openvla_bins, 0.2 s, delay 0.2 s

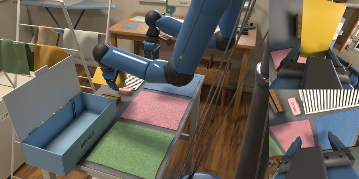R 82 -116 1329, 0 88 48, 38 -44 81, 94. L -72 -47 1250, 22 41 88, 28 -89 35, 84. Base. Camera 679, -1 -88 -48

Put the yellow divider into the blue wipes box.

106 115 114 125 122 140 160 129 123 127 155 129 119 201 128 128 128
